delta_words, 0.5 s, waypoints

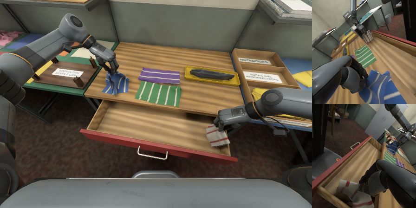R 296 501 218, 5 100 -1, -99 5 17, 0, tips 17 37 124, 24 51 125, 6 50 125, -14 43 56. L -237 407 495, 0 100 0, -98 0 18, 0, tips 17 -43 121, 24 -58 124, 6 -54 123, -14 -42 56. Base. Head 0 55. Camera 1305, 0 82 57, 100 0 0

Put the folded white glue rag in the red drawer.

R left 74 down 81 away 11 tipnear 4 tipright 26t502524491i499488496m500491495r500499500 Lt502489496i499508497m500505497r500500501 B500500500
